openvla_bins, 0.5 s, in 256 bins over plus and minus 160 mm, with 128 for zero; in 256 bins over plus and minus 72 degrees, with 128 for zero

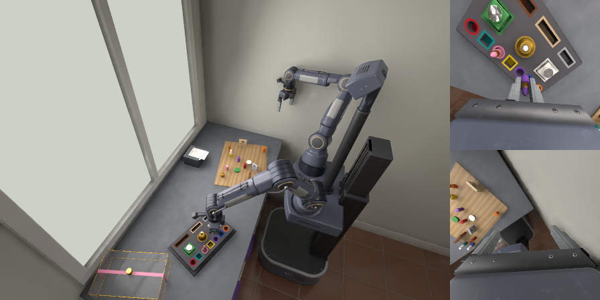R 386 -282 1532, -1 72 70, 78 -43 45, 109. L -46 385 1144, 0 71 70, 2 -70 71, 17. Base. Camera 1169, 0 -72 -70

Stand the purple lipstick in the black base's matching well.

128 128 128 128 128 128 255 127 147 134 128 128 128 1 128 128 128
